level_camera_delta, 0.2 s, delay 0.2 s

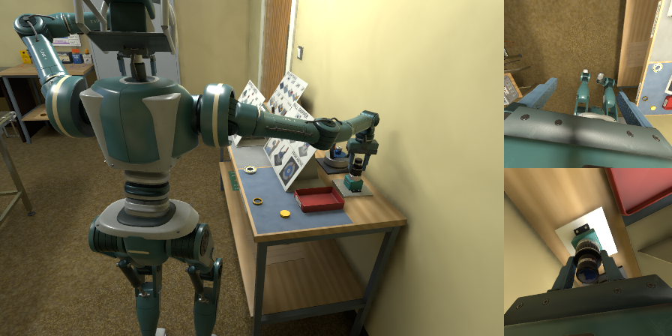R 457 576 1041, 1 100 0, -100 1 7, 45. L -433 264 1156, 0 100 0, 100 0 -8, 110. Base. Camera 684, 2 50 87, 100 -3 0

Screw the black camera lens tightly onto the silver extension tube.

R499500499501578501494 L500500500 B500500500
